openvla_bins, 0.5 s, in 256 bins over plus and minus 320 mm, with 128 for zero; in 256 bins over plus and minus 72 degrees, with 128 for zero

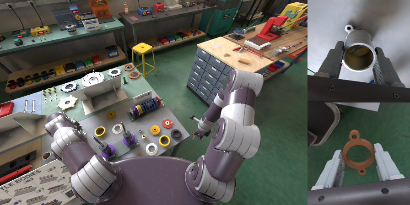R 290 221 785, 0 62 79, 63 -61 48, 52. L -601 235 932, 0 62 79, -44 71 -55, 50. Base. Head 0 52. Camera 1694, 0 -61 -79

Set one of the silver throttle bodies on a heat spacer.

128 122 120 128 128 128 115 130 125 120 128 128 128 110 128 128 128 128 128
